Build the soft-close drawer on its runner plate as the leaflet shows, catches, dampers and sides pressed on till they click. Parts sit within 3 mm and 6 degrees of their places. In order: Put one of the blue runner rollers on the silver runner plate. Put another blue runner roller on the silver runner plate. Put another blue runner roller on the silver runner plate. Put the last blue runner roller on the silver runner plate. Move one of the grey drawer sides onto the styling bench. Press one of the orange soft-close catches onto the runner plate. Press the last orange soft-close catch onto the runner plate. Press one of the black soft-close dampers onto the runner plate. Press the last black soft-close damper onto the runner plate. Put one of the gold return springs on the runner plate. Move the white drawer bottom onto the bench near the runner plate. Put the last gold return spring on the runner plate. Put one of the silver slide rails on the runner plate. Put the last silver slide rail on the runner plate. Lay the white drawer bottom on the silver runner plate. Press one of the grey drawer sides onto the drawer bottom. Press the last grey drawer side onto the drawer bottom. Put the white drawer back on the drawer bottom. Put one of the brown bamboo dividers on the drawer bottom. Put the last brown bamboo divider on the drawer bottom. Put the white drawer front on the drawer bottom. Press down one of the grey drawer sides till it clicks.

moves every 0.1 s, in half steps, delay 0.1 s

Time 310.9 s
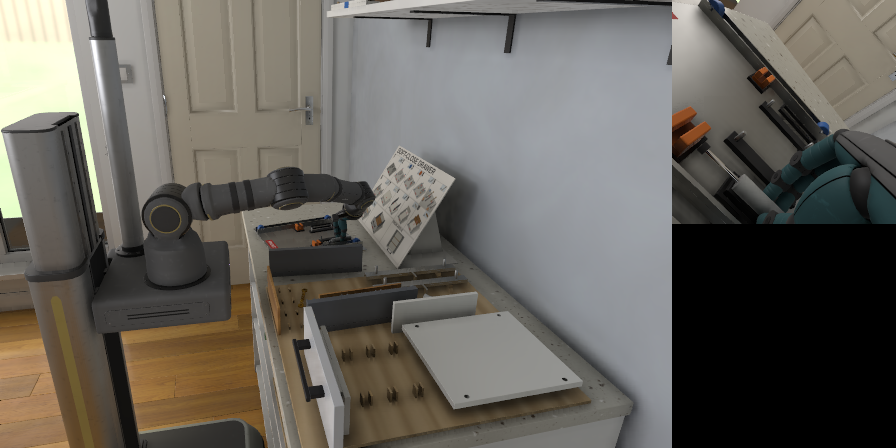C522 R504651600499600509461491592007t512528604i520547605m506548605e471584514

R500512498
R500514498
R500516498
R502520498
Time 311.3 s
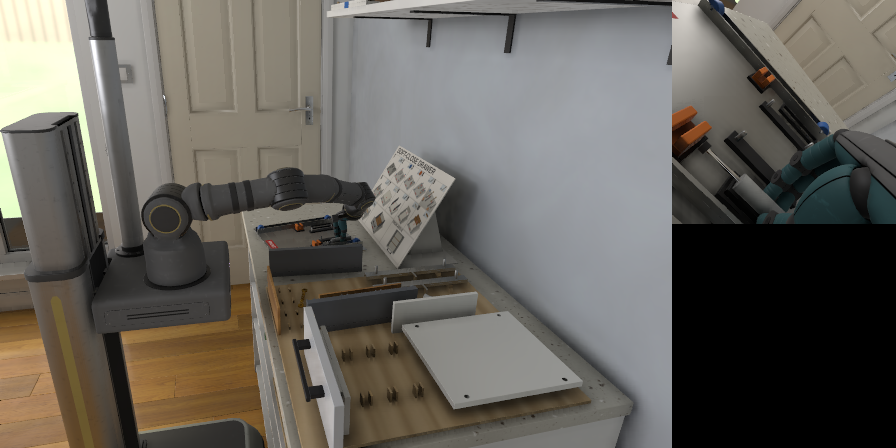C522 R504651600499600510461491592007t512528604i520547605m506548605e471584514

R502522498
R500522498
R500524498t503523491i498491496m498490495
R500528498
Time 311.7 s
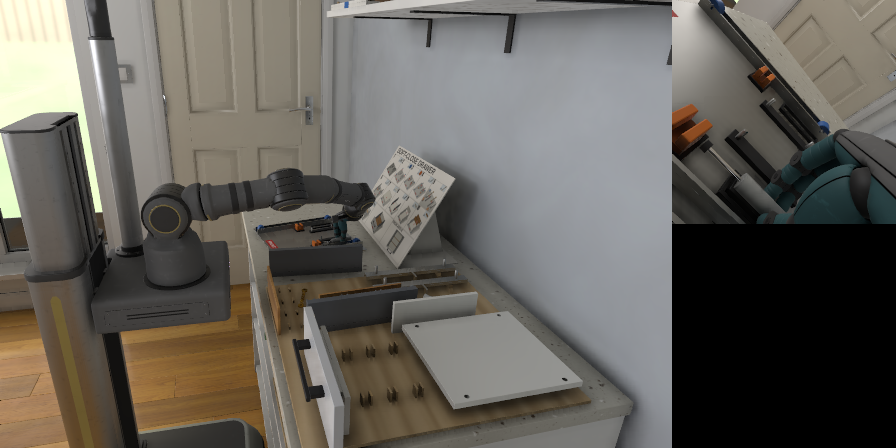C522 R504651600499599510461490592007t512528604i520547605m506548605e471585514

R500530498
R502500500
hold
hold
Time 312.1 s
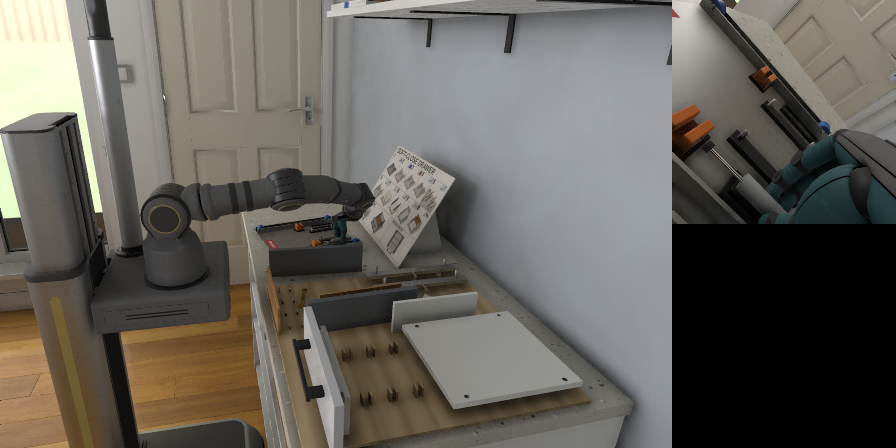C522 R504651600499600510461491592007t511529604i519548605m505549605e471584514

hold
hold
hold
R500500500
hold
hold
hold
R500498500
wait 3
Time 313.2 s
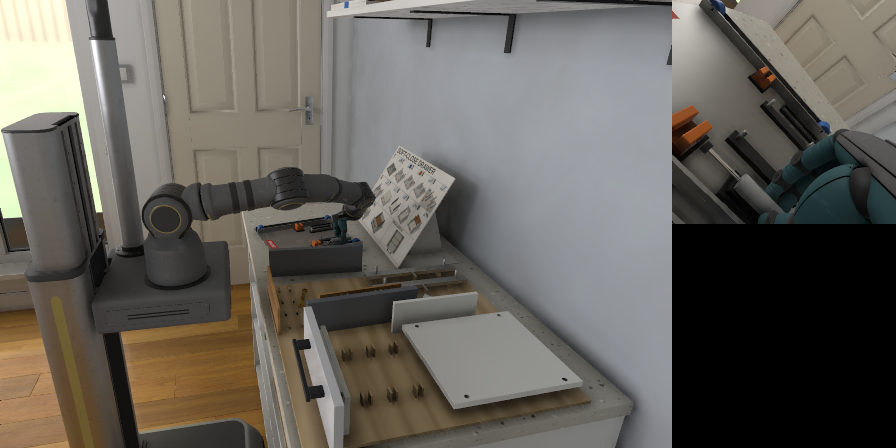C522 R504651600499600509461491592008t511528604i520548605m505549605e471584514

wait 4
Rt502518493i499492497m500491496
Rt501507498i500497499m500496499
Rt500499500i500501500m500501500
Rt500499500i500501500
Rt500499500i500502500m500502500
R500500498t500498500i500503500m500503500
Rt500496500i500504500m500504500
hold
Rm500503500
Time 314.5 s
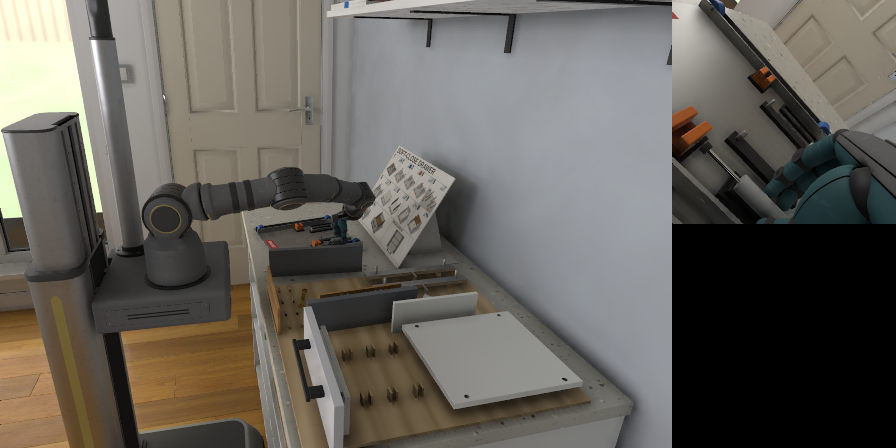C522 R504651600499600509461491592016t511525604i519552605m505553605e471584514

hold
R502498498
R502490498t501497500
R502478498
R502460498t500496500
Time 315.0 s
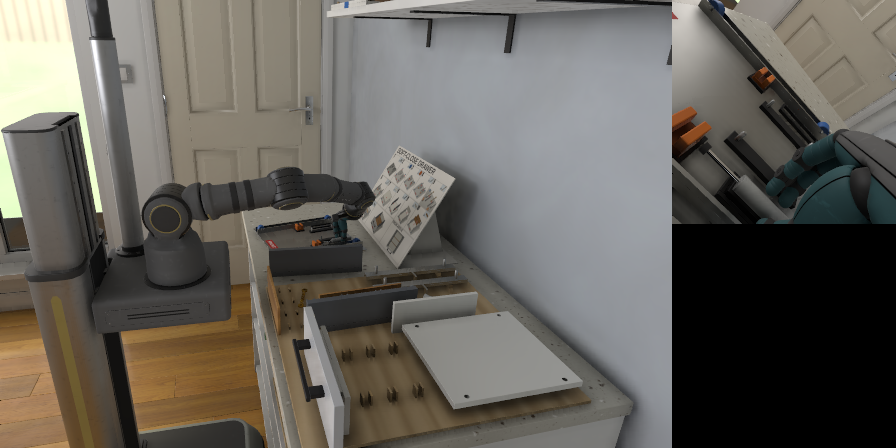C522 R504651600499600509461491592018t512524604i520554605m505555605e471584514

R500448498t500498500
R500454500t500501500i500501500
hold
Ri500502500
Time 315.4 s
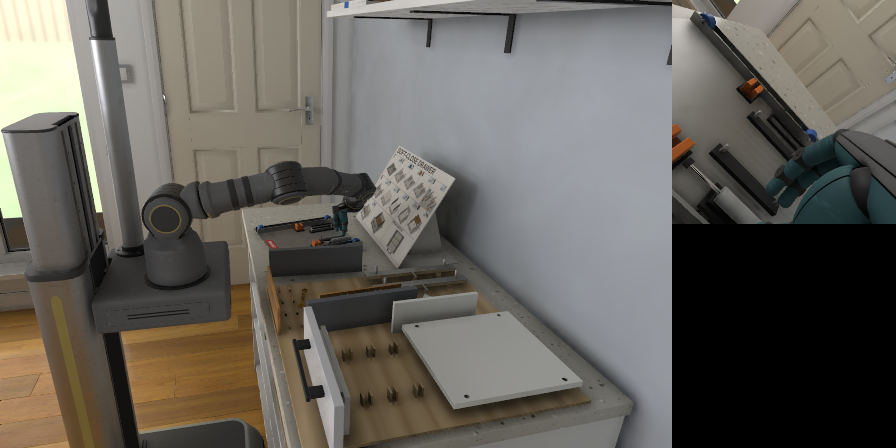C522 R504644600499600509461491592020t512522604i520554605m505555605e471580513

Rt501501500
Rm501501500
hold
R502498496t500497500i500503500m501503500
R513498476500504500500m500503500
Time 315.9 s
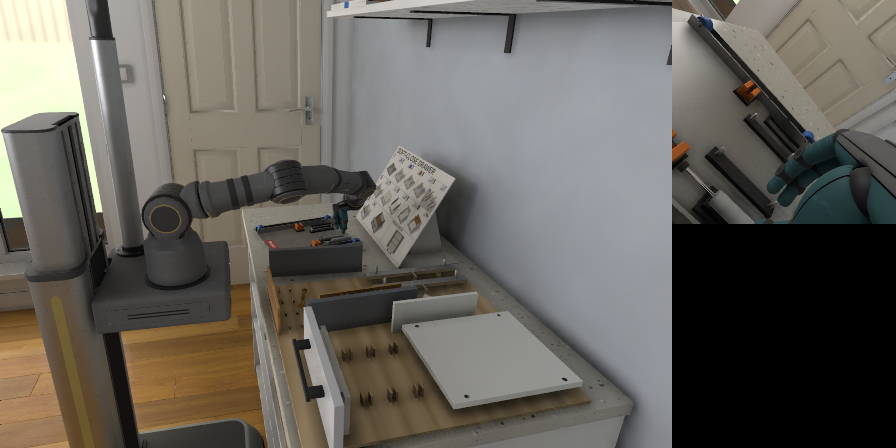C522 R504643600499600509461491592020t513523604i520556605m506556605e471579513

R529498451500510500500
R549496418498520500500
R565496394498530502500
R577496375496538502500
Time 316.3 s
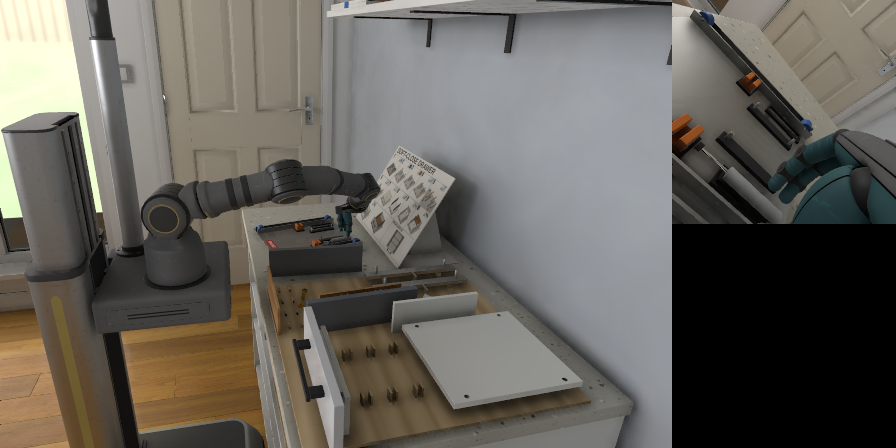C522 R509643592499600509467491594026t512520604i520558605m505559605e471578509

R583496364496546502500
R589496357496552502500
R588494355496558502500
R588496355496560502500
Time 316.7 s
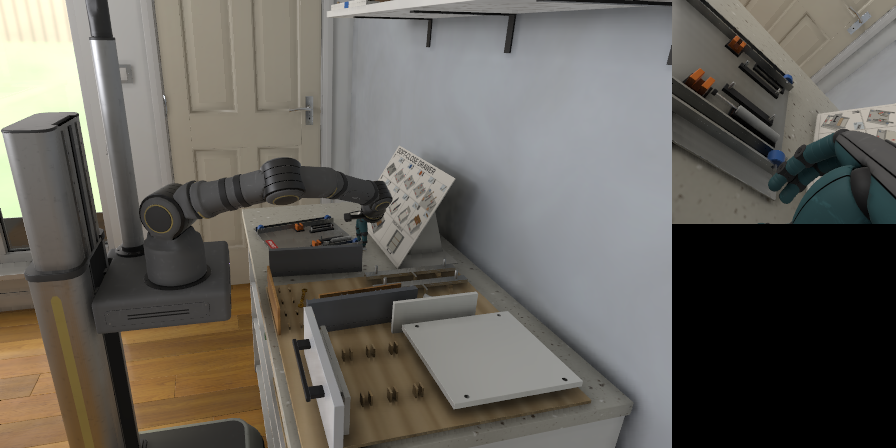C522 R521642572500600507490493599026t512520604i520558605m505559605e471574496

R588494355494562503500
R588496355494564503500
R590496355494564503500
R588494355496562502500
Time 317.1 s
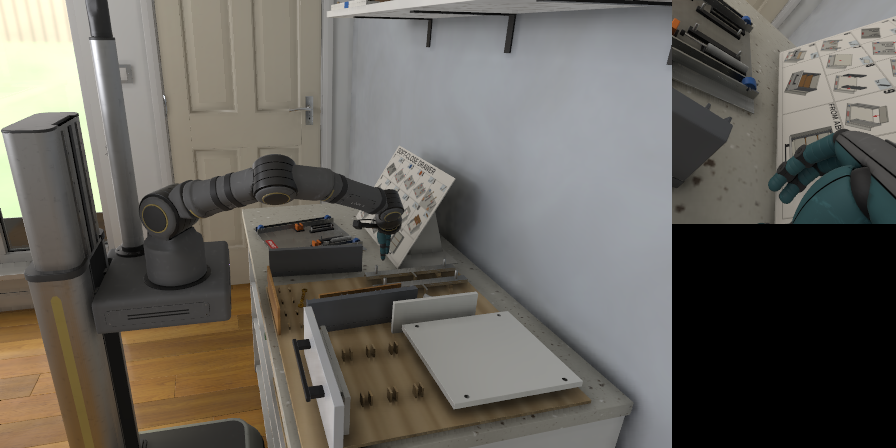C522 R535642550500600505524495597026t512520604i520558605m505559605e468570485

R590494355496560500500
R589494357494556501500
R587496359494552501500
R580496370496546500500
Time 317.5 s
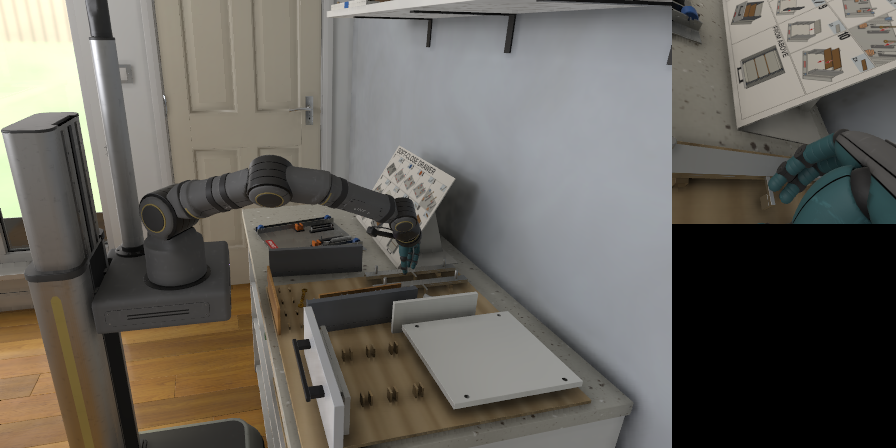C522 R549641527500600502553498585026t512520604i520558605m505559605e467570481

R571496383496538500500
R560496403498528500500
R548498422498520500500
R532498446
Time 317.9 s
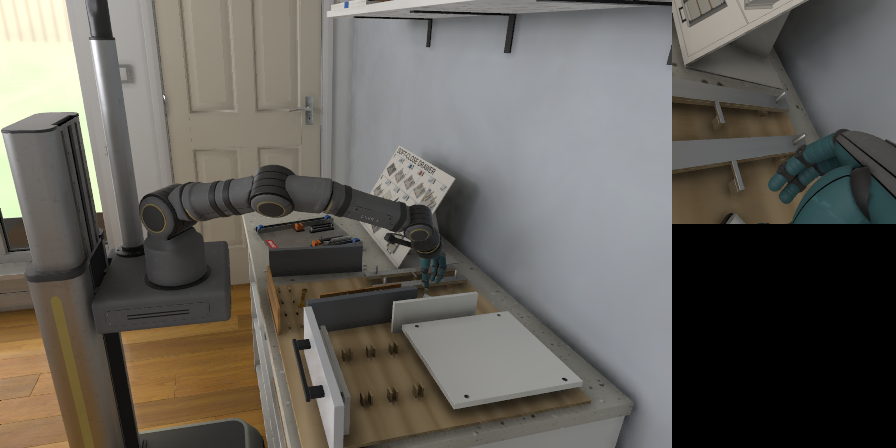C522 R560640510500600501569499573026t512520604i520558605m505559605e468575480

hold
hold
hold
hold
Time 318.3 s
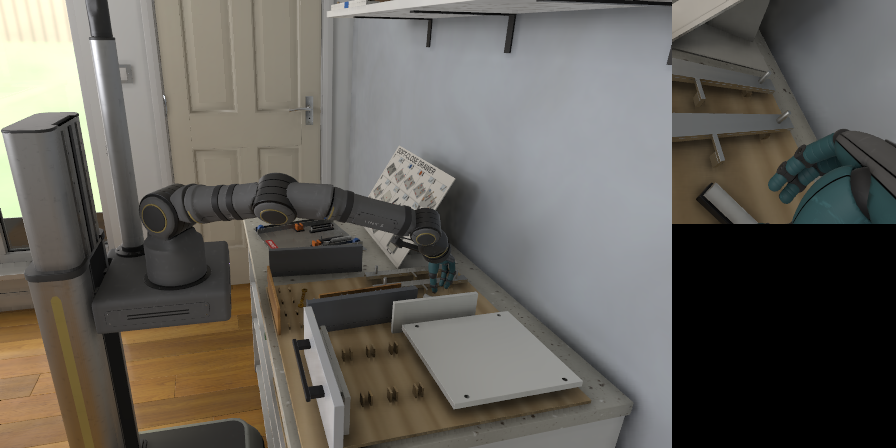C522 R563640504500600500571500570026t512520604i520558605m505559605e470579481

R500500500
hold
R498514504
R497528506500498500500
R495542509500496500500
R495546509
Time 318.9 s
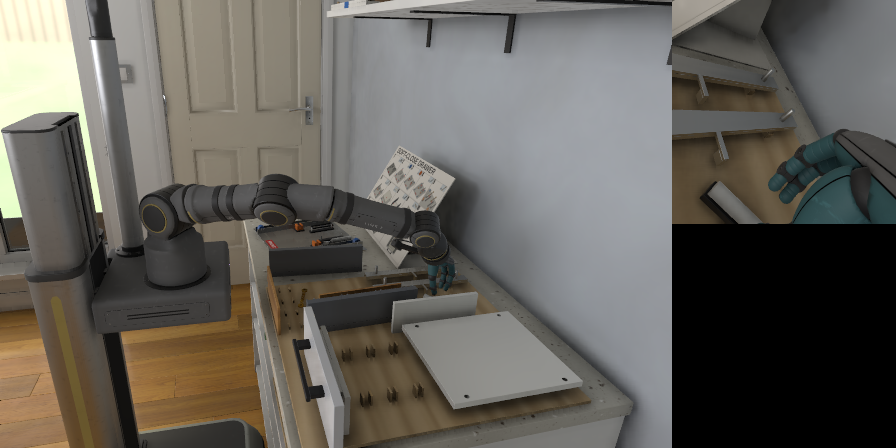C522 R563643505500600500571500571026t512520604i520558605m505559605e470579481

R495544507
R496536502
R498524500
hold
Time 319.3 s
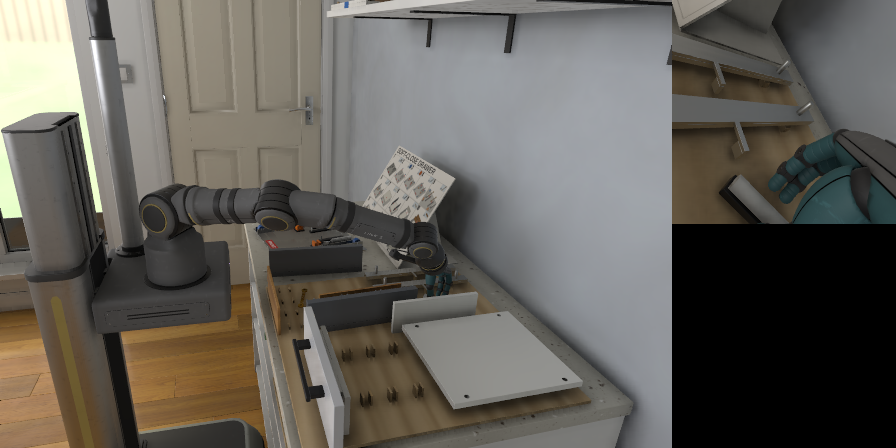C522 R562649506500600500570500572026t512520604i520558605m505559605e470582481

hold
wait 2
Rt500504501i500496501m500495500
hold
Rt500504500i500495500m500495500
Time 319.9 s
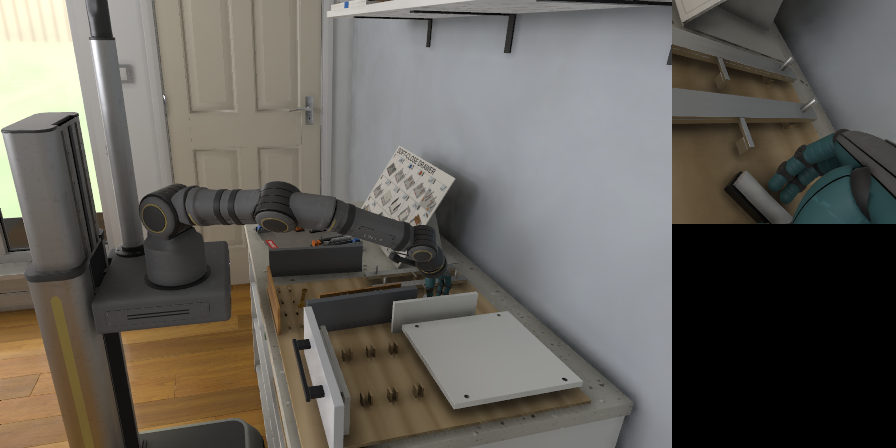C522 R562650506500600500570500571025t512520604i520558605m505558605e470583481

Rt500505500i500493500m500494500
Rt500506500i500493500m500495500
Ri500494500m500494500
Rt500505500i500493500m500494500
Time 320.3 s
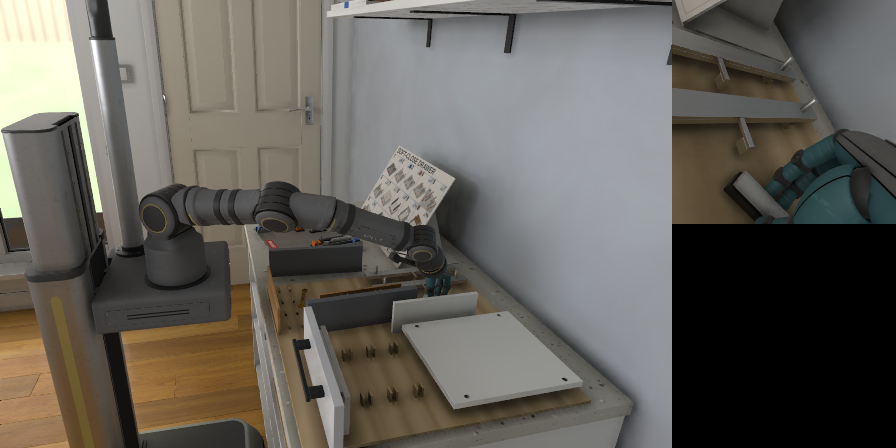C522 R562650506500600500570500571012t512526605i520551606m505551606e470583481

Rt501505499i500496499m500498499
Rt501514495i499492497m499495497
Rt503523491i498490495m499492495
R500494500t503525489i497488494m499490494
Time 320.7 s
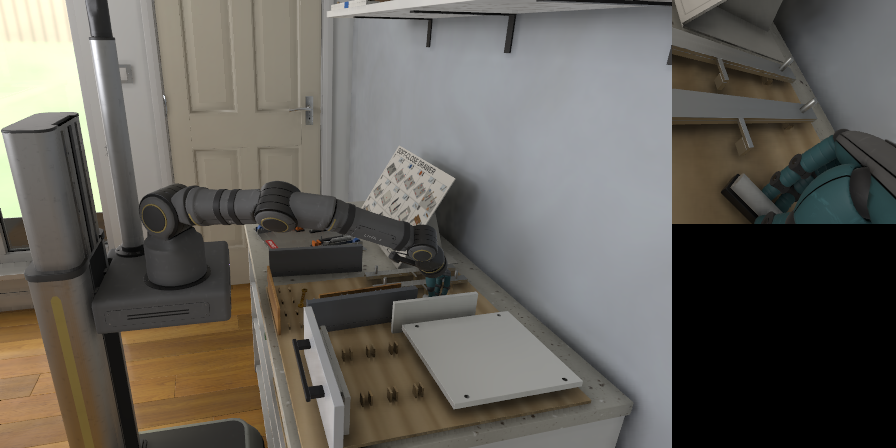C522 R562650506500600500570500571009t513527605i520548606m505549606e470583481

R500478500i497487495m499488495
R502460500
R500442500
R496438504500504500500i497485494m501488494
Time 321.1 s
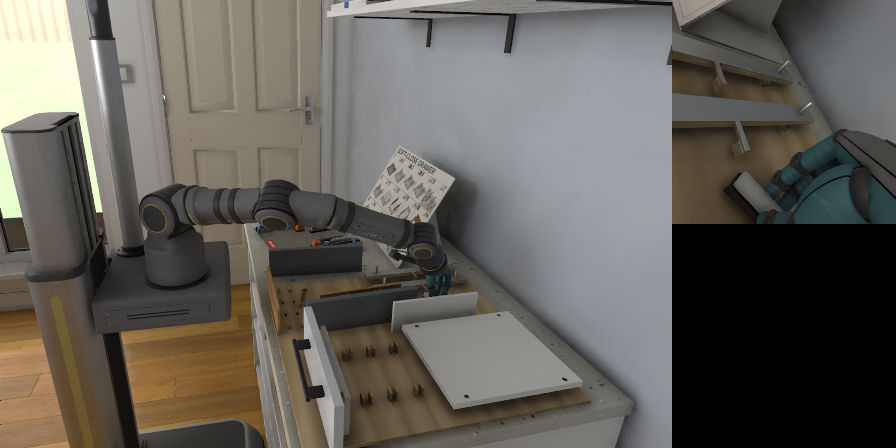C522 R562648506500600500570500571007t513529604i520549606m504548606e470582481

R486446516498516500500
R475458529498530500500e471418493
R466468536500544500500e464402506
R460472541500556500500e461396527
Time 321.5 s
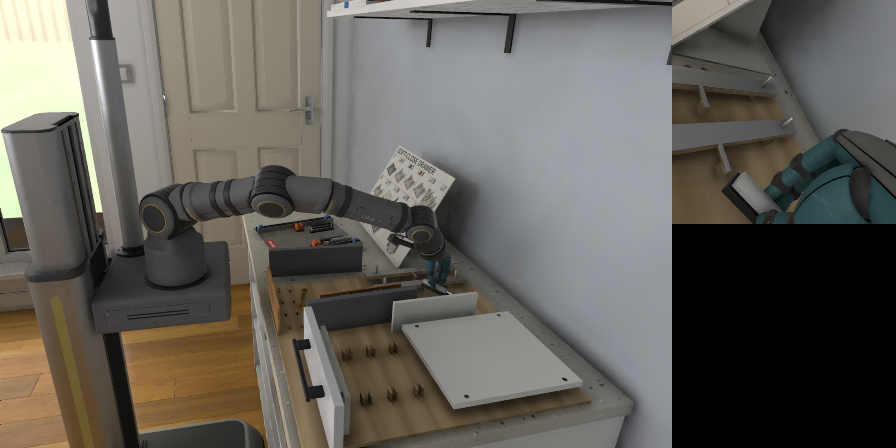C522 R561640508500600499574500567007t513529604i519548606m507548606e468573480

R458474541500564500500e458394557
R458474541500568500500
R460472539500572500500
R462470538500572500500
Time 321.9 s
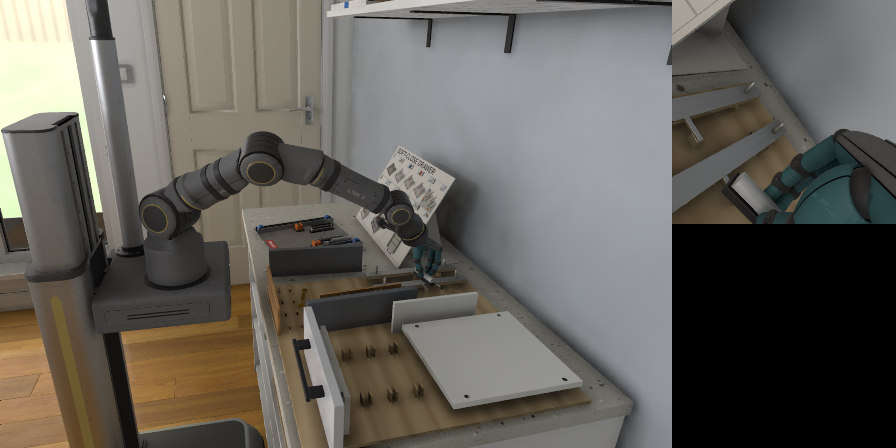C522 R555636514500600499591501541007t513528604i519548606m507548606e462557487

R462468538500572500500
R462466540500568498500
R461464543500562498500
R466468538500550498500i499487494
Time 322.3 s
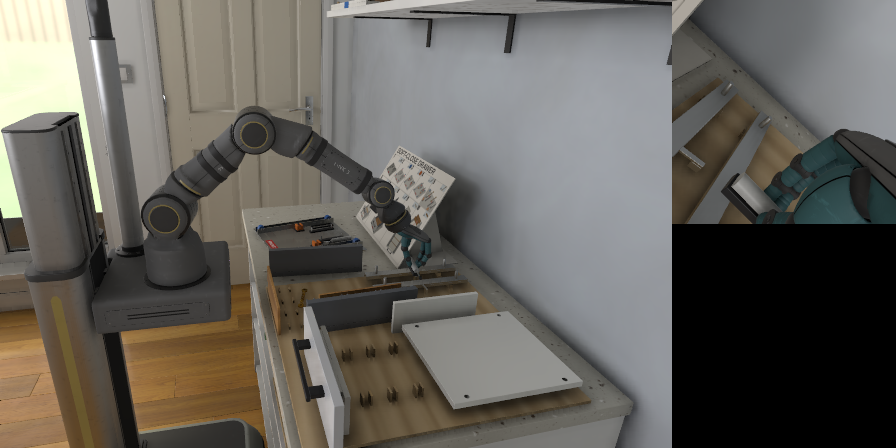C522 R548632520499600500600501504007t513528604i519548606m507548606e455547505

R477478527
R487488513
Rt503524490i497489495m497488493
hold
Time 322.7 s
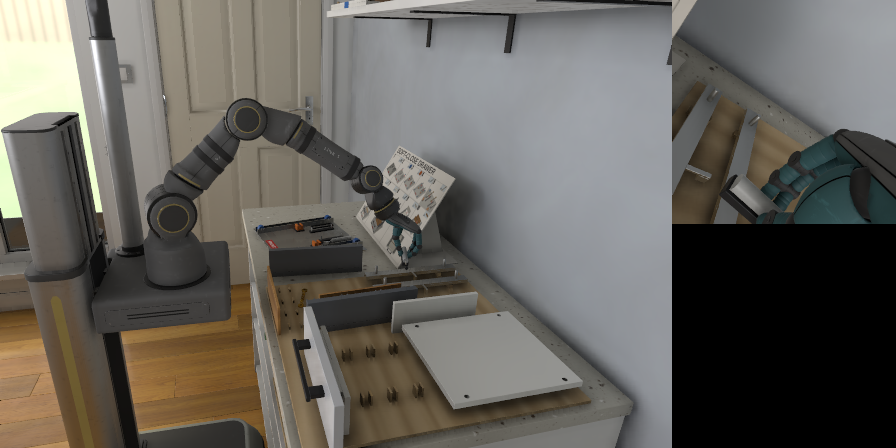C522 R544628525500600500599500483007t512528604i522547605m508548606e449545516

hold
hold
B500502500
B499508500
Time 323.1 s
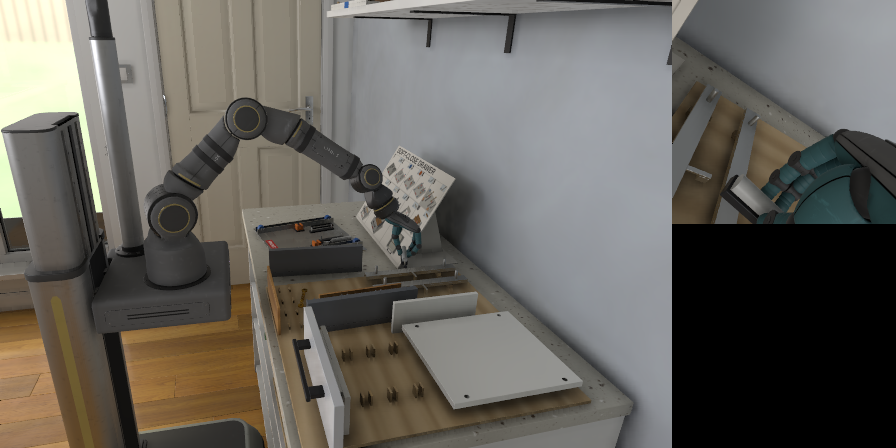C522 R544628526500600500598500483007t512528604i521547605m506548605e449545516

R500500500 B499517501
Rt505524490 B498527502
B497536502
B496545502
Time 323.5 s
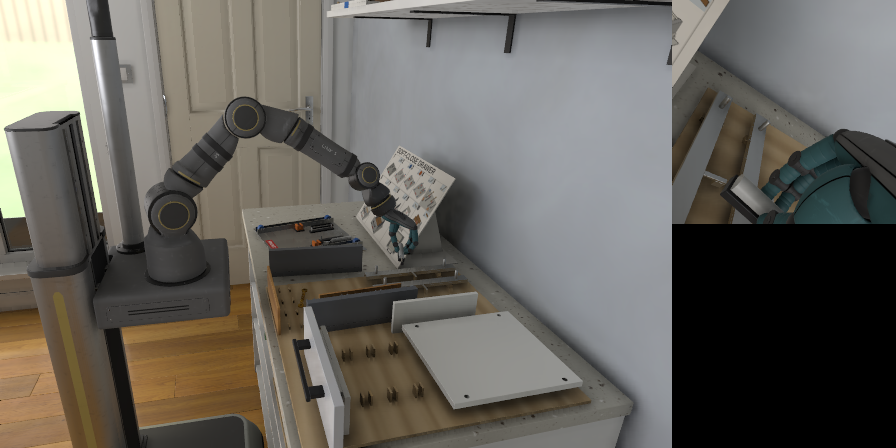C522 R542628532500600500599500483007t512528604i521547605m506548605e447545523

B495553503
B495559503
B494564503
B494568503
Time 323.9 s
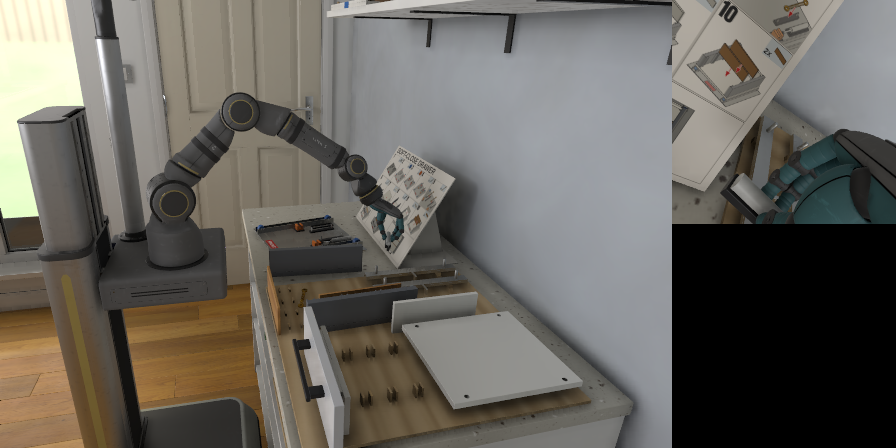C522 R535628553500600500599500484007t513528605i521547605m506548605e440545543

B494571504
B494572504
B493571504
B493570504
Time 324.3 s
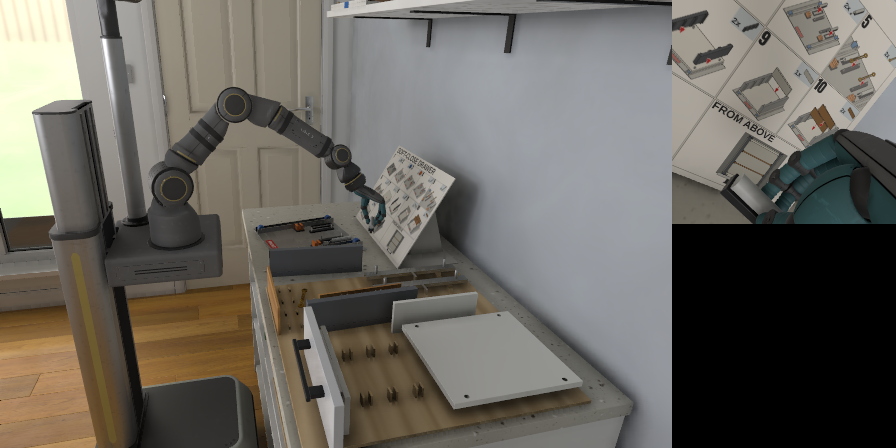C522 R525628583500600500599500485007t513528605i521547605m506548605e431545571

B494567503
B495562503
B495556503
B496550503
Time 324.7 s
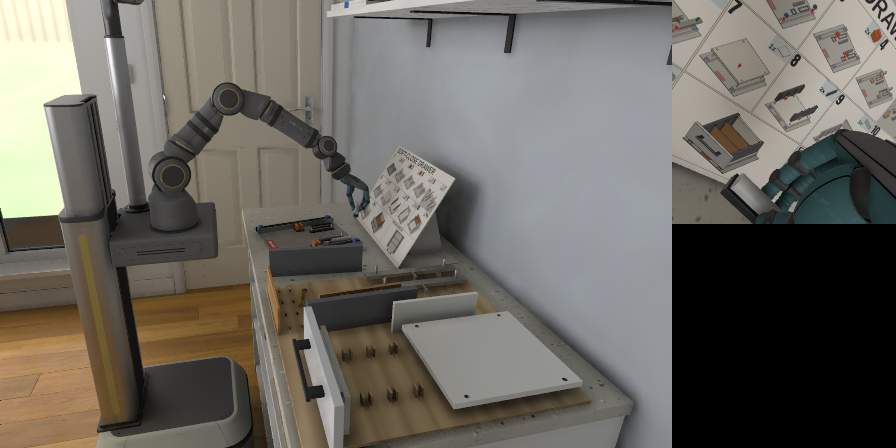C522 R516628611500600499599500486007t513528605i521547605m506548605e421545598

B496542502
B497533502
B498524501
B499514501
